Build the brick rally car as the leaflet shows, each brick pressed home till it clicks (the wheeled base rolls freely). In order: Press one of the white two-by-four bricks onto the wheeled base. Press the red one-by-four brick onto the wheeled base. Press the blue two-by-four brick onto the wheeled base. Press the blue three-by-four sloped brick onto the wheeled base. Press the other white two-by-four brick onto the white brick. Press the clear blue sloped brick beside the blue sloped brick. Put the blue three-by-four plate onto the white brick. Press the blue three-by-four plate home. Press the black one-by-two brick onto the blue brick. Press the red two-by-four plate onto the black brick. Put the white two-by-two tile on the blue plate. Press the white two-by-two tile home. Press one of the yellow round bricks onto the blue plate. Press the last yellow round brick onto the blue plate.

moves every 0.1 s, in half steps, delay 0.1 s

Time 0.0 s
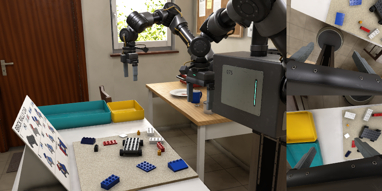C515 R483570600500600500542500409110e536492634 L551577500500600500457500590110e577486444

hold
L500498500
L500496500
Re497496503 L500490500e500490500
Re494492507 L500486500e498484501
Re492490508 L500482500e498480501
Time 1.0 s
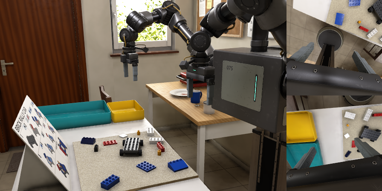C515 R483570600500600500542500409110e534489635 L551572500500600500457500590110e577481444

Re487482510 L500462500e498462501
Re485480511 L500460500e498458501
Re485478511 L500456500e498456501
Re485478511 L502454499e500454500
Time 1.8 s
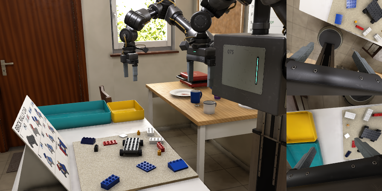C515 R483570600500600500542500409110e528481639 L551555500500600500457500590110e577464444

Re483478505 L500450500e502454499
Re483478505 L500452500e503452501
Re484478504 L502454499e502454499
Re484478502 L502454499e500454500
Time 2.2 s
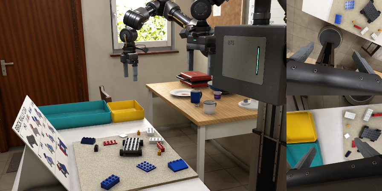C515 R483570600500600500542500409110e525477640 L551545500500600500457500590110e577455444

Re484478502 L500456500e498456501
Re484478502 L500458500e498456501
Re484478502 L500462500e496458500
R500498500e485480500 L500466500e496460500
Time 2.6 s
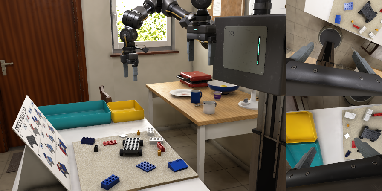C515 R483570600500600500542500409110e521472640 L551536500500600500457500590110e577446444

Re487482501 L500470500e496466500
Re491486499 L502474499e500472500
Re493488499 L502476499e500478500
Re494492500 L501480497e502482499
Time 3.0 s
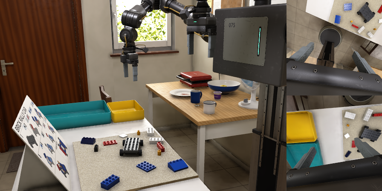C515 R483570600500600500542500409110e518469640 L551530500500600500457500590110e576439444

R502498499 L500484500e500486500
L500490500e500490500
hold
hold
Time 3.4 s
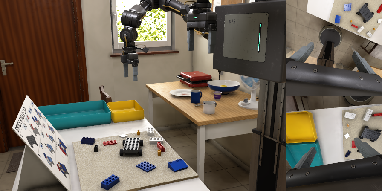C515 R483570600500600500542500409110e517467640 L551527500500600500457500590110e576436444

hold
B499500503
B497500513
B495500528
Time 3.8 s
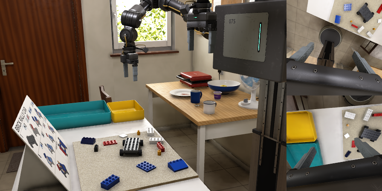C515 R482570600500600500543500410110e517467640 L551527500500600500457500590110e577436444

R500496496 L503500497 B492500544
B489499556
B487499566
R503498497 L505498496 B486499570
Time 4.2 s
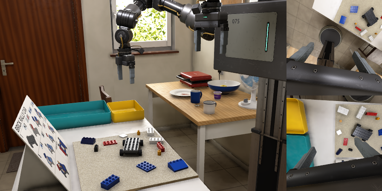C515 R477570581500600500555500416110e508467628 L559527492500600500445500583110e590436441

B485499575
R500500500 B485499574
B485499572
B487499566
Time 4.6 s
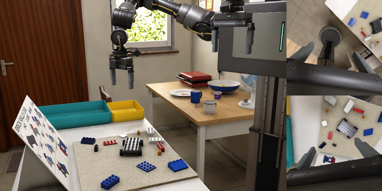C515 R475570551500600500571500430110e495467604 L575527482500600500428500570110e615436438

B489499556
R501500502 B491500543
R499500503 B494500529
R498500505 L497500503 B497500515
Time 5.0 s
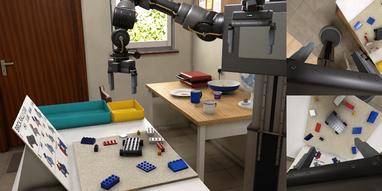C515 R478570530500600500581500442110e489467583 L587527477500600500419500558110e635436441

R498500505 L495500504
hold
hold
hold
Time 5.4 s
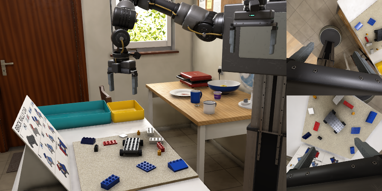C515 R478570529500600500582500443110e488467580 L588527477500600500418500557110e638436441

hold
hold
R500500504
R496502510501502502500
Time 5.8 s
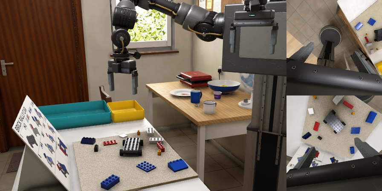C515 R478570529500600500582500443110e488467581 L588527477500600500418500557110e638436441

R493502520
R491502530501504502500e505500524
R490504539500504504500e509500531
R489506548500506506500e511502537
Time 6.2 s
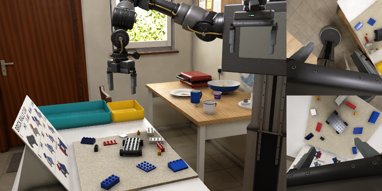C515 R476570534499600500581501441110e489468584 L588527477500600500418500557110e638436441

R490510554500506506500e512508545
R490512560502508504500e512512549
R494520565502508504500e511518554
R502526566501506502500e514522555
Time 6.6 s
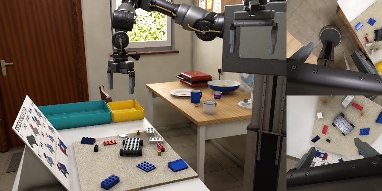C515 R474572544495600501578504438110e491469592 L588527477500600500418500557110e638436441

R508532566501504502500e515528557
R515538563500504500500e515536557
R524544557e512544556
R533552549501500497500e510550550
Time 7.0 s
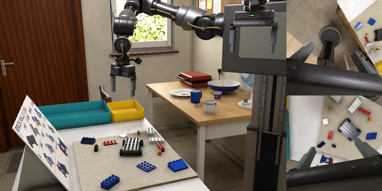C515 R476579557495600501576504435110e494474604 L588527477500600500418500557110e638436441

R538556540500498496500e508558544
R545560529500494494500e506560541
R551560518498492494500e504564531
R555560507500488494500e499568520
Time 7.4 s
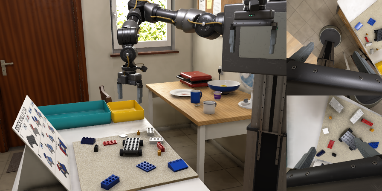C515 R484591565498600500578502437110e495485613 L588527477500600500418500557110e638436441

R558558498500484494500e496570510
R558556489498482494500e494564507
R557552481498478494500e490560496
R555546477498476494500e488558488 Le500500500
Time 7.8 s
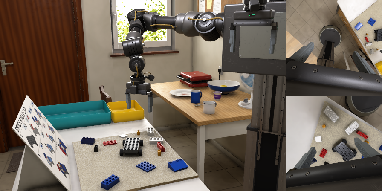C515 R495602564502600499584498446110e495499616 L588527477500600500418500557110e638436441

R553540476498474496500e485552480
R545532473499474498500
R541528474499474498500
R535522475500474500500e483532470 Le499500498
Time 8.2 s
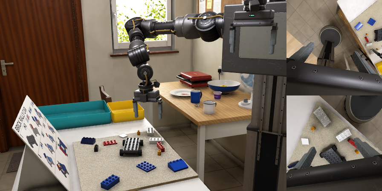C515 R505610559504600499592495462110e492509613 L588527477500600500418500557110e638436441

R530518479499474503500e483524468
R523514477500472504500e480518463
R520510481502474504500e481516465
R514506488502480504500e486510471
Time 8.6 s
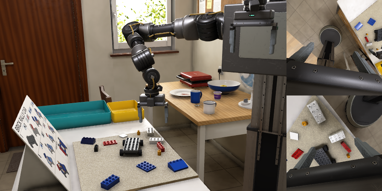C515 R510613555503600499598497479110e489514607 L588527477500600500418500557110e638436441

R511504489502482504500e486506478
R508502492501484502500e491502478
R504502494501488502500
R502500495501490502500
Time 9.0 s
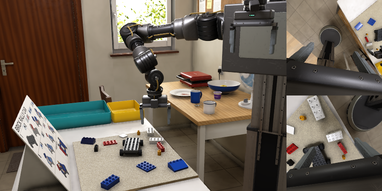C515 R512614553501600500600499491110e486516601 L588527477500600500418500557110e638436441

R503500497501494502500
R502500499
hold
hold
R500522500500500500470
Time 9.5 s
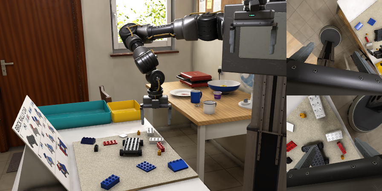C515 R512614552500600500600500495110e486516599 L588527477500600500418500557110e638436441

R500548500
R500578500
R500590500
R500574500
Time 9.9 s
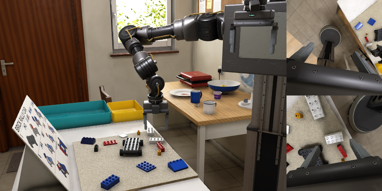C515 R512623552500600500600500494080e485520597 L588527477500600500418500557110e638436441

R501548502e498518484
R500526500
R502518499
R502512499
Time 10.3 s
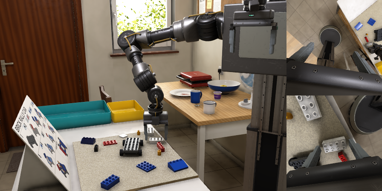C515 R512634552500600500600500494080e485525593 L588527477500600500418500557110e638436441

R500508500
hold
hold
hold
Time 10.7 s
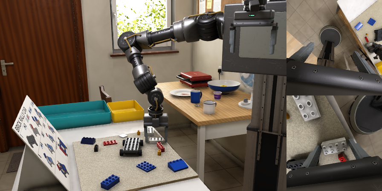C515 R512636552500600500600500494080e485526592 L588527477500600500418500557110e638436441

R502498499498500501460
R502498499500500500460
R500500500500500500460
hold
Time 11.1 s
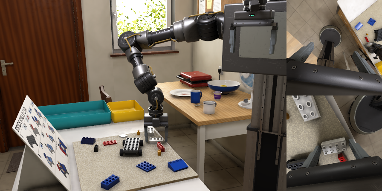C515 R513636552500600500600500494073e485526593 L588527477500600500418500557110e638436441

R500500500500500500460
R500500500500500500490
R500490500500500500490
R499474498500500500490
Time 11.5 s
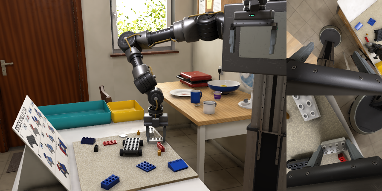C515 R512636552500600500600500494062e485526592 L588527477500600500418500557110e638436441

R489452489
R471432477
R447428461
R427440444
